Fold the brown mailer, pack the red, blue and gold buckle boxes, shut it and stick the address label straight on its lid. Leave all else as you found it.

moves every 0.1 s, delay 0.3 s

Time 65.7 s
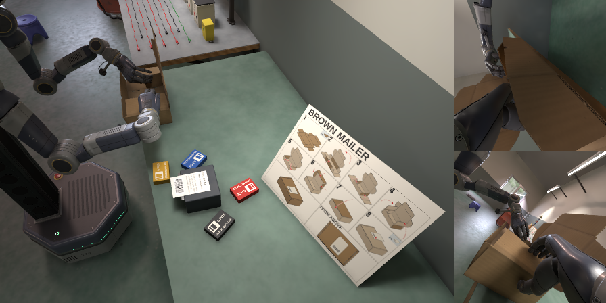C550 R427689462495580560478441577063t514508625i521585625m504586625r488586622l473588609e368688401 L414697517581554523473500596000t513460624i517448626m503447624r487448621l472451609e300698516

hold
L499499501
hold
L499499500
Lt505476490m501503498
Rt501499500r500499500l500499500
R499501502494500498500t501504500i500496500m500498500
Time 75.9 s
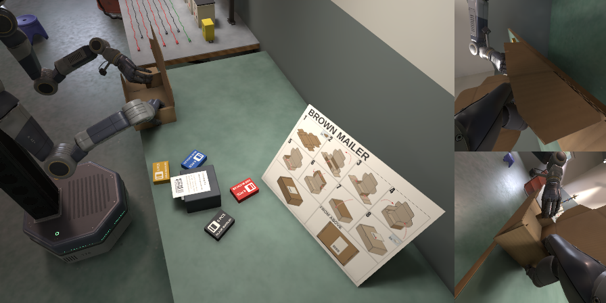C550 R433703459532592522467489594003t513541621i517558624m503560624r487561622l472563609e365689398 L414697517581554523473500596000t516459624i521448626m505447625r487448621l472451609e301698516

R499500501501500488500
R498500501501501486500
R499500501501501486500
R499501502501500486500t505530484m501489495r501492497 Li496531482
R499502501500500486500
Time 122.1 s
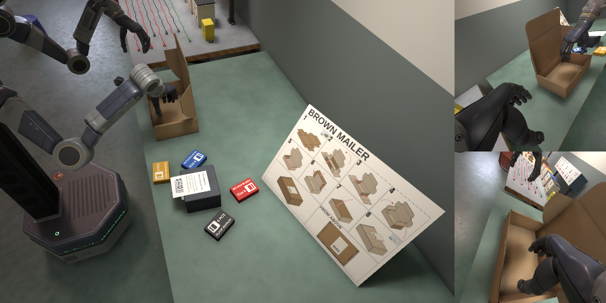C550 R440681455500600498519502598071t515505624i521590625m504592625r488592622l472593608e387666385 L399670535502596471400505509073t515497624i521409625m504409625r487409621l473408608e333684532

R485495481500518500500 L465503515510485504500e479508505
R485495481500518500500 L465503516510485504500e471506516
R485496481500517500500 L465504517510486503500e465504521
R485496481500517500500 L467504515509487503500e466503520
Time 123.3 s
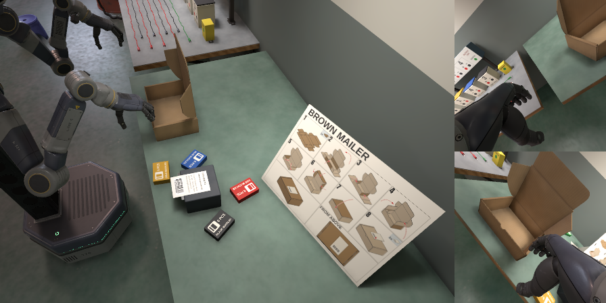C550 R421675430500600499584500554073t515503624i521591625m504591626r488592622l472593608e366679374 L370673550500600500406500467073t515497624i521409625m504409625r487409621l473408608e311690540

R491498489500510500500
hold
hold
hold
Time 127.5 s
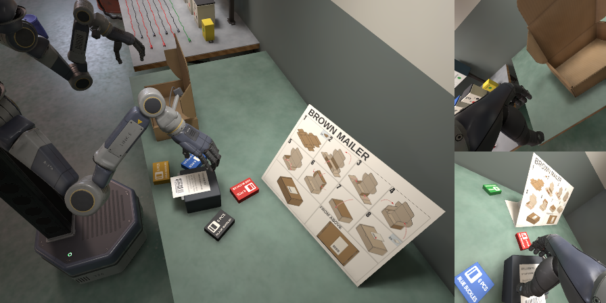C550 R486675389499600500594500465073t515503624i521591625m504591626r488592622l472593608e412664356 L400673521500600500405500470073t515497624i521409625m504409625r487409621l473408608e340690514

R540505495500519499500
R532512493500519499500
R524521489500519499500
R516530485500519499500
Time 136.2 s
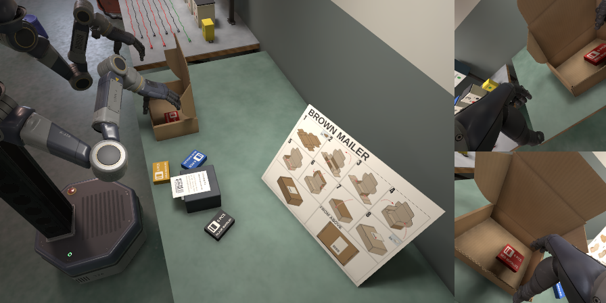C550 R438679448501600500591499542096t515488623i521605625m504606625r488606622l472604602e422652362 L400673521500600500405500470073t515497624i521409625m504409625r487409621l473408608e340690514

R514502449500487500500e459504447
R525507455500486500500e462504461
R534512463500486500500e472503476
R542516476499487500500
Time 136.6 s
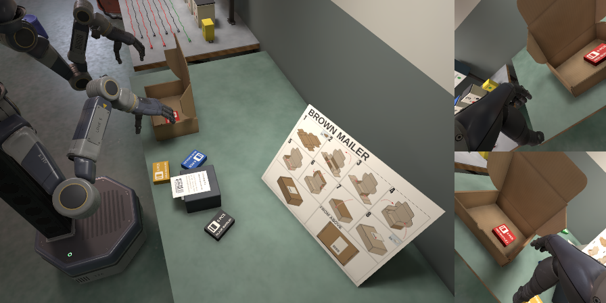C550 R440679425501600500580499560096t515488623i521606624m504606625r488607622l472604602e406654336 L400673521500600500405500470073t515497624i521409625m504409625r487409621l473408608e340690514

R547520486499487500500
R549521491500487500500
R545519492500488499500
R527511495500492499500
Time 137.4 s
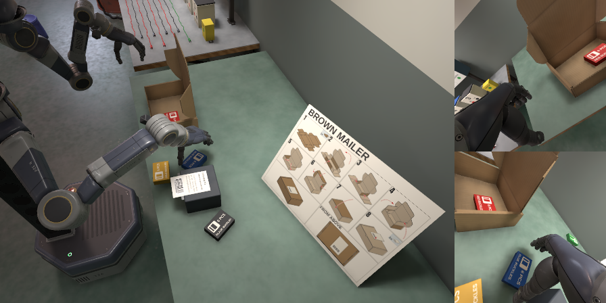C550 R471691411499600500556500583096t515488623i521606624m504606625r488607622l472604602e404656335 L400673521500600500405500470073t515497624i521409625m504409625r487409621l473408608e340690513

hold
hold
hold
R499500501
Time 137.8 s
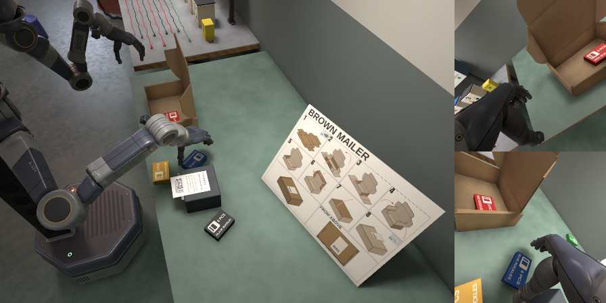C550 R471691411500600500556500583096t515488623i521606624m504606625r488607622l472604602e404656335 L400673521500600500405500470073t515497624i521409625m504409625r487409621l473408608e340690513

hold
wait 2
R499514500e498504500
R499529500
R499529500
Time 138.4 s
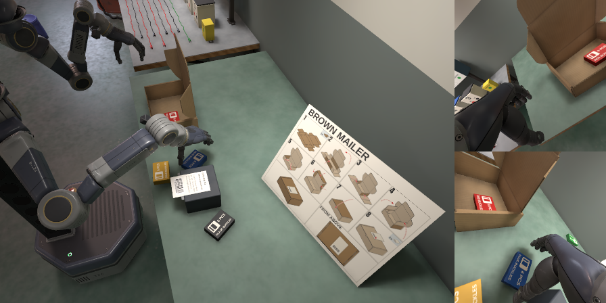C550 R471692411500600500556500583096t515488623i521606624m504606625r488607622l472604602e404656335 L400673521500600500405500470073t515497624i521409625m504409625r487409621l473408608e340690513

R499521500
R499510500
hold
R499500500
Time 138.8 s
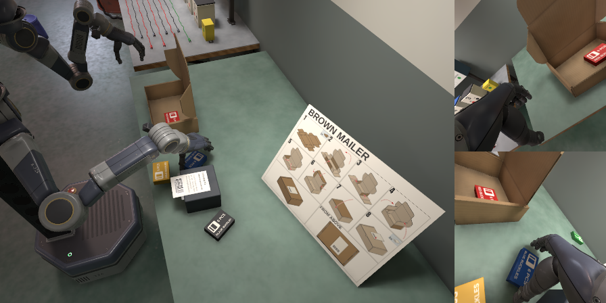C550 R471702411500600500557500582096t515488623i521606624m504606625r488607622l472604602e402661336 L400673521500600500405500470073t515497624i521409625m504409625r487409621l473408608e340690514

Rt500509501i500496501m500496500r500496500l500498502
Rt500517501i500488501m500488500r500488500l500492505
Rt500515501i500487501m500488500r500488500
Rt500506500i500488500m500488500r500489500l500491504
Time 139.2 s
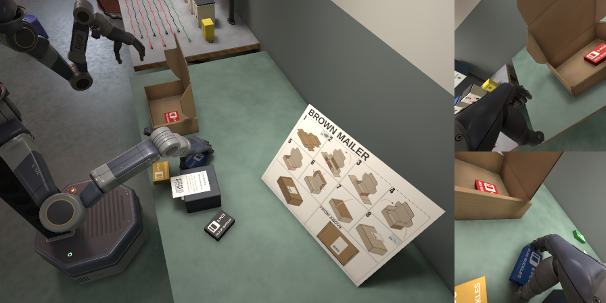C550 R471704411500600500557500583096t515490623i521605625m504606625r488606622l472604602e401661336 L400673521500600500405500470073t515497624i521409625m504409625r487409621l473408608e340690514

Rt500502500i500501500m500501500r500495500l500496502
Rt500509501i500500501m500502500
Rt500515501i500498501m500501500r499500500
Rt500515501i500494501m500498500r500498500
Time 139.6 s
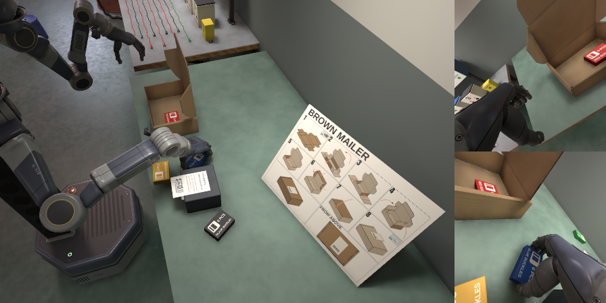C550 R471704411500600500557500583078t515500624i521593625m504593625r488592622l472594607e401661336 L400673521500600500405500470073t515497624i521409625m504409625r487409621l473408608e340690514

R499496500t500513500i500493501m500497500l500499500
R497479501
R493461501e506482493
R483456501e503481490
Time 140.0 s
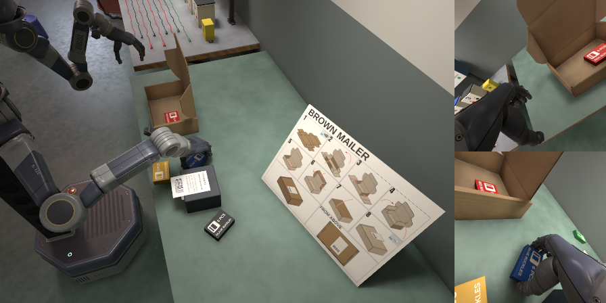C550 R471704411500600500557500583075t516505625i521595626m504595625r487594621l472593608e401661336 L400673521500600500405500470073t515497624i521409625m504409625r487409621l473408608e340690514

R476462500e499485489
R483478500
R494493500500499500500
hold
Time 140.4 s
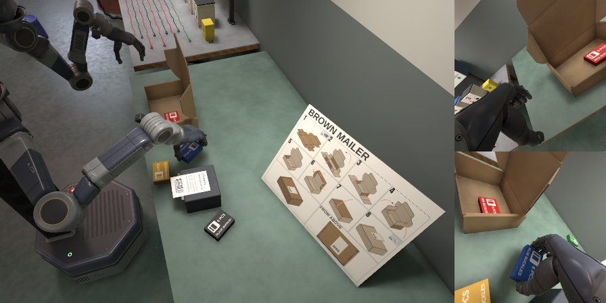C550 R465687412500600500557500582075t516505625i521595626m504595625r487594621l472592608e402654332 L400673521500600500405500470073t515497624i521409625m504409625r487409621l473408608e340690514

R500500500
R496498501500501500500
R478493504500505500500
R459488509500509500500
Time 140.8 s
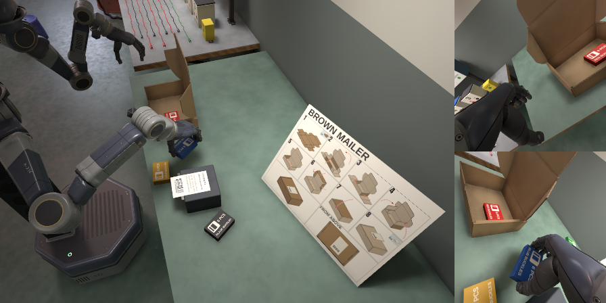C550 R463685412500600500556500583075t516505625i521595626m504595625r487594621l472592608e402653332 L400673521500600500405500470073t515497624i521409625m504409625r487409621l473408608e340690514

R453486515500511500500
R456488522500512500500
R466492533500511500500e521495517
R475495543500511501500e534493531
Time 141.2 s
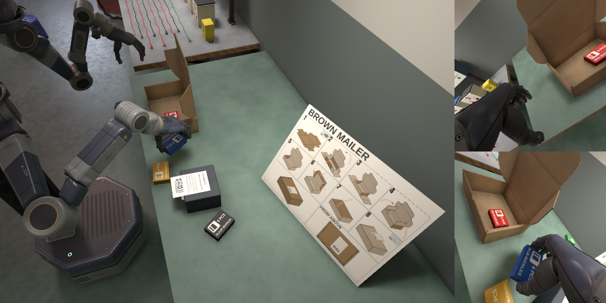C550 R449681415500600500565500576075t516505625i521595626m504595625r487594621l472592608e399654329 L400673521500600500405500470073t515497624i521409625m504409625r487409621l473408608e340690514

R482496548500511501500t499512500e540492544
R486498550500511500500e539493551
R491500550500511500500e534493556
R496501550500511500500
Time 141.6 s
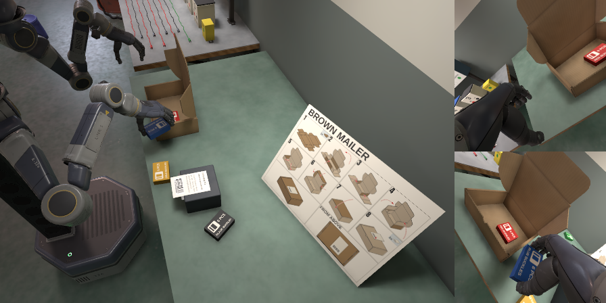C550 R437678433500600500577500563075t516505625i521595626m504595625r487594621l472592608e412652342 L400673521500600500405500470073t515497624i521409625m504409625r487409621l473408608e340690514

R500502551500511500500
R501503551501511500500
R502503551501511500500e508493558
R503505549500510499500e504490555
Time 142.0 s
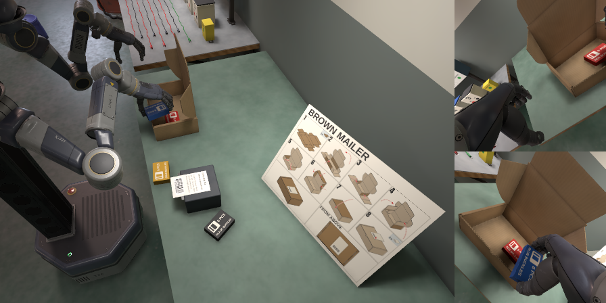C550 R436679456500600499587501549075t516505625i521595626m504595625r487594621l472592608e424649368 L400673521500600500405500470073t515497624i521409625m504409625r487409621l473408608e340690514

R503513545500509499500
R503524538501508500500
R504537522
R505545507500501499500e492519503
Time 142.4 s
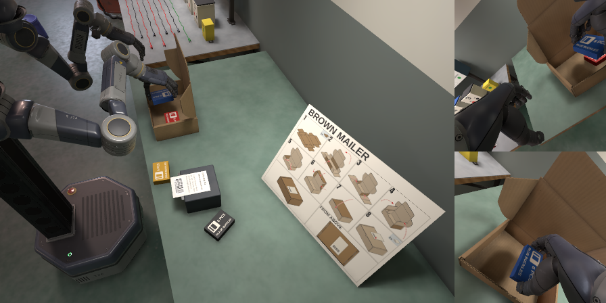C550 R437683478500600499594501535075t516505625i521595626m504595625r487594621l472592608e426647392 L400673521500600500405500470073t515497624i521409625m504409625r487409621l473408608e340690513

R503538500e494516497
R501526498t499509500i500495500m500498500e496510497
R500513498501500500500t500503500i500498500m500499500r500499500
R499503499t500499500i500501500m500501500r500501500l500501500
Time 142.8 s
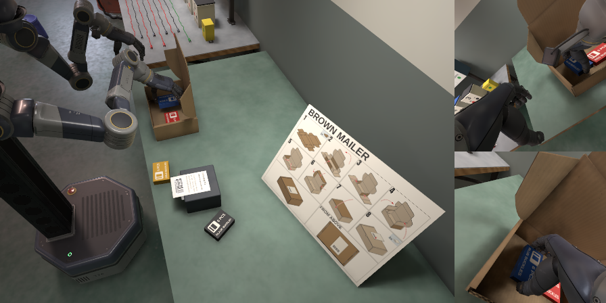C550 R439700484500600499595500531075t516505625i521595626m504595625r487594621l472592608e422654398 L400673521500600500405500470073t515497624i521409625m504409625r487409621l473408608e340690514

Rt500498500i500502500m500503500r500502500
R499499499t500497500i500503501m500504500r500504500l500502499
Rt500496500i500504500m500505500r500505500l500504498
Rt500487499i500507499m500509500r500508500l500511494
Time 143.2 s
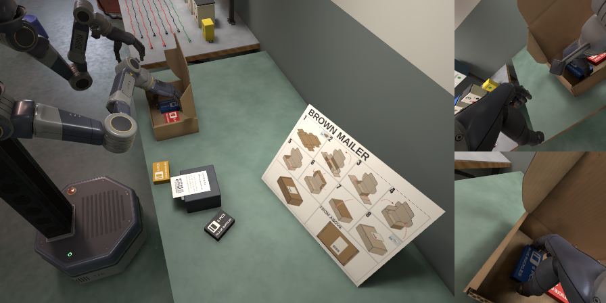C550 R439703484500600500595500531079t515502625i521596626m504596625r487596621l472594608e422655397 L400673521500600500405500470073t515497624i521409625m504409625r487409621l473408608e340690513

Rr500507500l500511494
Rt500491499i500507498r500506500l500507496
Rl500502499
Ri500503499
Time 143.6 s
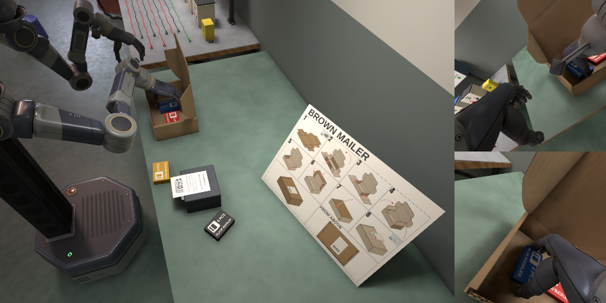C550 R439703484500600500595500531096t515491624i521601626m503605626r487604622l472603603e422655397 L400673521500600500405500470073t515497624i521409625m504409625r487409621l473408608e340690513

hold
Rl500499501
hold
hold
hold
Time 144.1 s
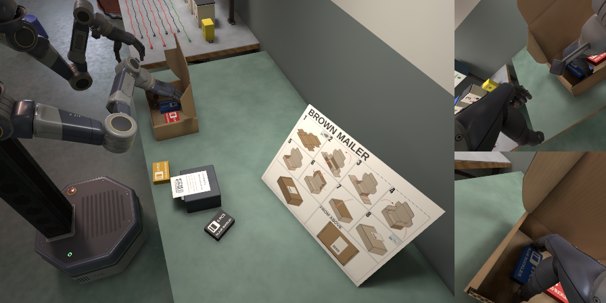C550 R439703484500600500595500531096t515488623i521606624m503607625r487607621l472605602e422655397 L400673521500600500405500470073t515497624i521409625m504409625r487409621l473408608e340690513

hold
R500499498
hold
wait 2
R497476498t500512501i500492501m501491500r500491500l500494503
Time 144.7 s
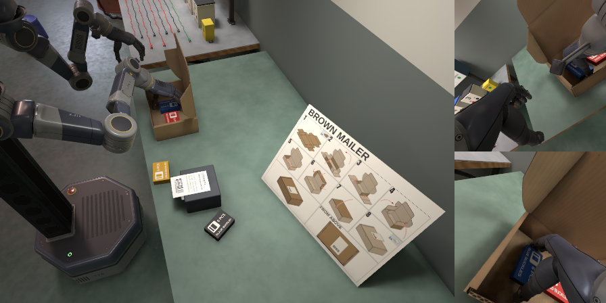C550 R439703484500600500595500531096t515488623i521606624m503607625r487607621l472604602e422655397 L400673521500600500405500470073t515497624i521409625m504409625r487409621l473408608e340690513

R495454496t500514501i500488501m501488500r500488500l500491505
R494450488t500507501i500488501m500489500r500488500e510478495
R494457477500501500500t499505500i500495500m500495500r500495500l500494503
R495471462500502500500t500501500i499500500m500501500r500496500l500498501
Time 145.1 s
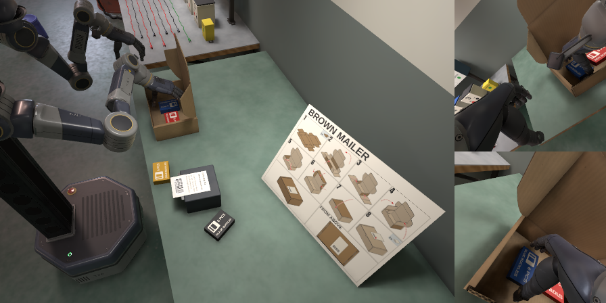C550 R439693483500600500595500530086t516498624i521598625m504599625r487599622l472599605e423652397 L400673521500600500405500470073t515497624i521409625m504409625r487409621l473408608e340690513

R495486451500502500500t500506500i500499500m500501500l500498501
R495493446500502500500t500501500i500498500m500497500e500504454
R496496446499502501500t500503500m500498500
R497497446499502501500t500499500m500497500
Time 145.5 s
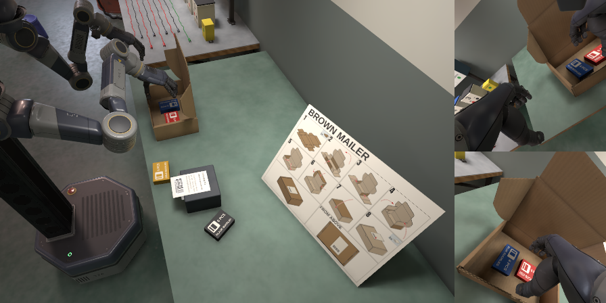C550 R436680468501600500596499528077t515502625i521593625m504595625r487592622l472594608e426648385 L400673521500600500405500470073t515497624i521409625m504409625r487409621l473408608e340690514

R499497446500502500500e487507450
R504499446500502500500e482505448
R508501447499502501500m500499500e478505448
R512502449499502501500e473505450
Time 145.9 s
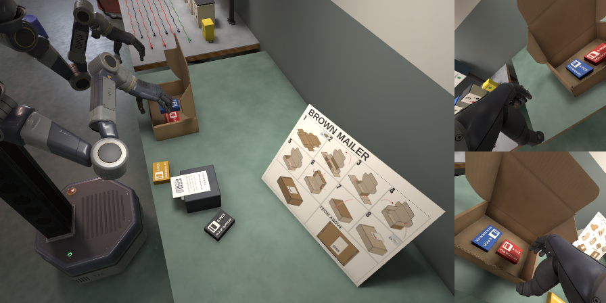C550 R435678444501600500597499525074t515503625i521591625m504592625r487592622l472593608e422651363 L400673521500600500405500470073t515497624i521409625m504409625r487409621l473408608e340690514

R514505449500502500500e466506453
R511512450500503500500e460509456
R508519452e455512461
R506525455500502500500e452513467
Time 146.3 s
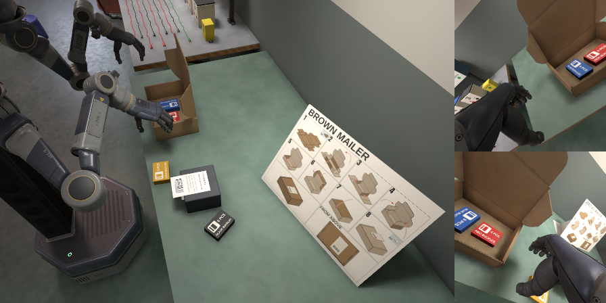C550 R441679421500600500597500522074t515503625i521591625m504591625r487592622l472593608e410654340 L400673521500600500405500470073t515497624i521409625m504409625r487409621l473408608e340690514

R504526459500502499500e452512474
R502516475
R500505492499501500500
hold
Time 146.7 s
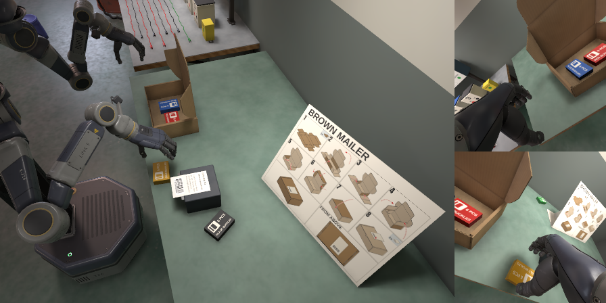C550 R444690401500600500598500519074t515503625i521591625m504591625r487592622l472593608e388659325 L400673521500600500405500470073t515497624i521409625m504409625r487409621l473408608e340690514

hold
hold
hold
R499515500t500501500r500497500l500497501
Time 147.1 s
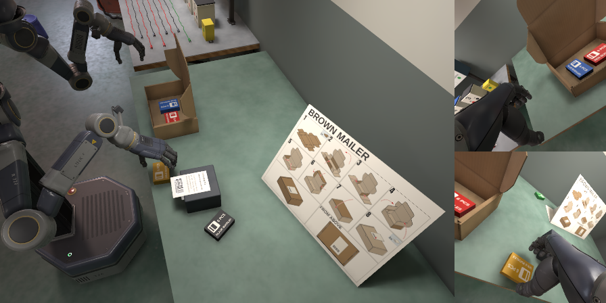C550 R444691399500600500598500519074t515503625i521591625m504591625r487592622l472593608e386660324 L400673521500600500405500470073t515497624i521409625m504409625r487409621l473408608e340690514

R499530500t500506500i500497500m500498500
R499529500t500501500i500499500m500499500
R499520500t500505500i500497500m500498500r500499500
R499511500t499500500m500498500
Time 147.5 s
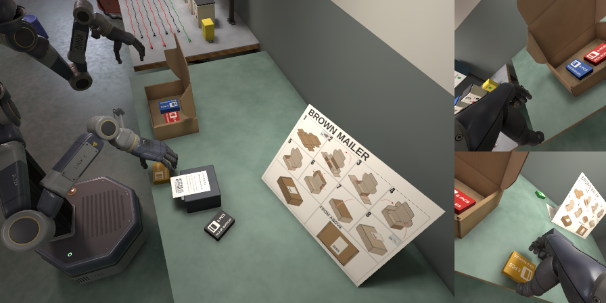C550 R444698399500600500598500518072t515504625i521590625m504591625r487589621l472590609e383663325 L400673521500600500405500470073t515497624i521409625m504409625r487409621l473408608e340690514

Rt500504500m500499500e500499499
Rt500499500m500499500
Rt500503500i500496500m500496500r500496500l500495500
Rt500510500i500488500m500488500r500488500l500488500
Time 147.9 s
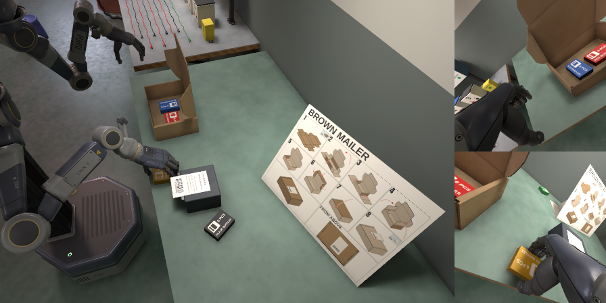C550 R444704399500600500598500518066t515507625i521588625m504589626r487589621l472590609e381665325 L400673521500600500405500470073t515497624i521409625m504409625r487409621l473408608e340690514

Rm500488500r500488500
Rt500502500i500499500m500499500r500495500l500497500
Rt500506499i500499499m500502499l500501500
Rt500512498i500497499m500501499r500499500l500501500
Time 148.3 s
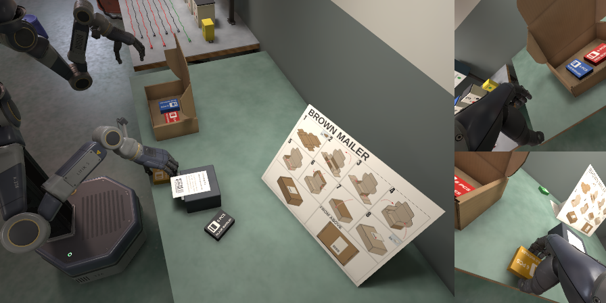C550 R444704399500600500598500518052t515513625i521580626m504580626r487579622l472579609e381665325 L400673521500600500405500470073t515497624i521409625m504409625r487409621l473408608e340690514

R499496500i500495499m500498499
R499479502t500513499i500491500m500495500l500497500
R499462506t500512499r501497499
R499457516l500497500e534483508
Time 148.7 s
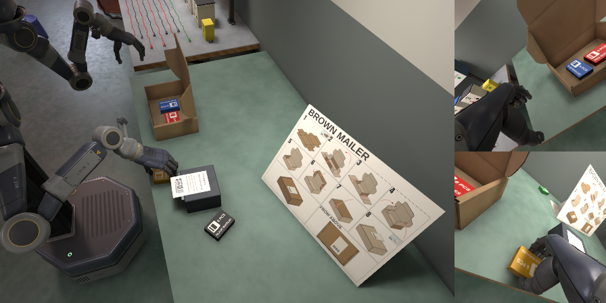C550 R444703399500600500598500518051t516515624i521581625m504581625r487580622l472580609e381664325 L400673521500600500405500470073t515497624i521409625m504409625r487409621l473408608e340690514

R499462523i500492499e540483514
R498478517t500513498r500498500
hold
R499499500
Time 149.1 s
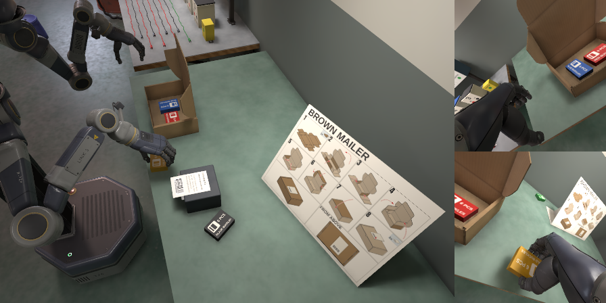C550 R444687405500600500598500518050t516514625i521579626m504580625r488579621l472577609e394658328 L400673521500600500405500470073t515497624i521409625m504409625r487409621l473408608e340690513

hold
R498499503
R494495520500499500500
R489491539500498500500
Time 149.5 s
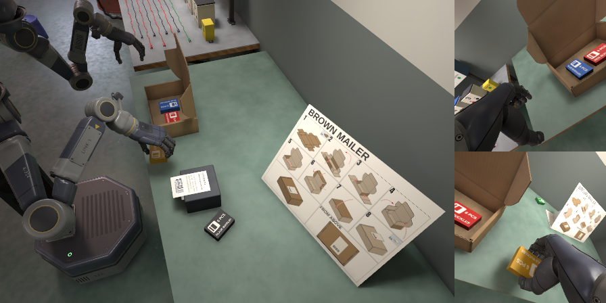C550 R444685407500600500598500518050t516514624i521579625m504580625r488579621l472576609e397658330 L400673521500600500405500470073t515497624i521409625m504409625r487409621l473408608e340690514

R487489548500497500500e540493539
R486489549500497500500e538490543
R487490548500498500500e534490547
R489492548500498499500e528492549
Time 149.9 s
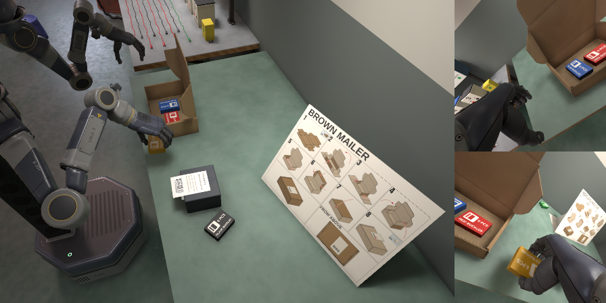C550 R440682421500600500598500521050t515514624i521579625m504580625r488579621l472576609e409656341 L400673521500600500405500470073t515497624i521409625m504409625r487409621l473408608e340690514

R494495549501497499500e521493550
R499498550501497500500e516493547
R504502549500497500500e512493545
R507504549500497500500e508494543
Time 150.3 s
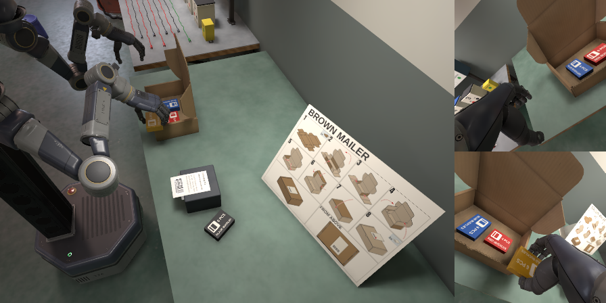C550 R436679443500600500597500525050t515514624i521579625m504580625r488579621l472576609e422652363 L400673521500600500405500470073t515497624i521409625m504409625r487409621l473408608e340690514

R508506548501497500500e504495541
R508510545501497500500e501497536
R508525531e497506522
R508538515e494514508
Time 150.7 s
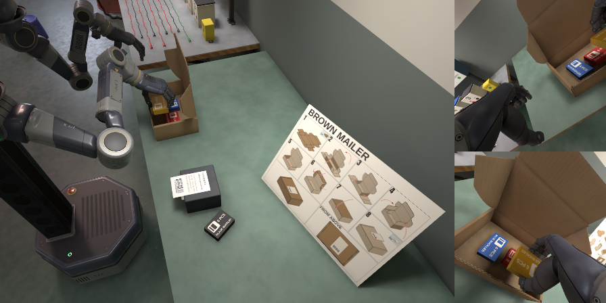C550 R439681465500600499596501529050t515514624i521579625m504580625r488579621l472576609e426649382 L400673521500600500405500470073t515497624i521409625m504409625r487409621l473408608e340690514

R505535504
R502525499t500510499i500494499m500497499
R500512498t500503500i500498500m500499500r500499500
Rt500499500i500501500m500501500r500501500l500501500
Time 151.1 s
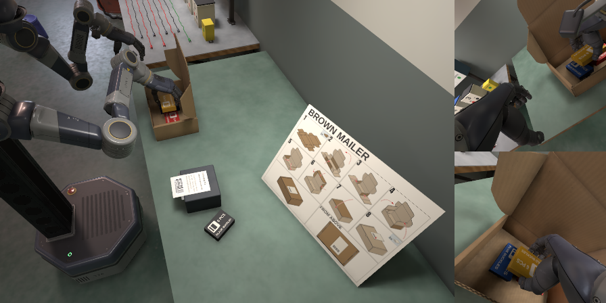C550 R442694475499600499595501530050t515514624i521579625m504580625r488579621l472576609e424653389 L400673521500600500405500470073t515497624i521409625m504409625r487409621l473408608e340690514

R500500499t500498500i500502500m500503500r500503500l500503500
Rt500497500i500503500m500504500r500504500l500504500
Rt500496500i500504500m500505500r500505500l500505500
Rt500494500i500506500m500506500r500506500l501509500
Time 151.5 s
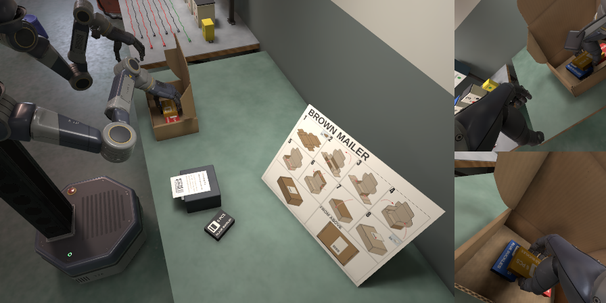C550 R442697475500600500595500530054t515512624i521581625m504581625r487581622l472577609e423655388 L400673521500600500405500470073t515497624i521409625m504409625r487409621l473408608e340690514

Rm500504500
R499499499r500503500l501504500
hold
Rl500501500
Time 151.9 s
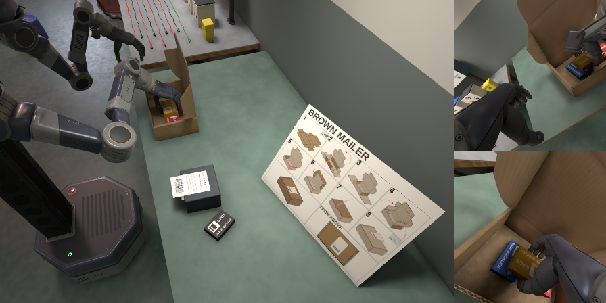C550 R442698475500600500595500530065t515507625i521587625m504587625r487587622l473587609e423655388 L400673521500600500405500470073t515497624i521409625m504409625r487409621l473408608e340690514

hold
Rl499502500
hold
Rl500501500
R499495499 L501499499500501499500t500499500m500501500
R497476497 L512495502497506496500
R494458493e508482499 L523492505495512493500i500501500r500501500l500501501
R492460478501500500500e507485484 L528491505494514492500
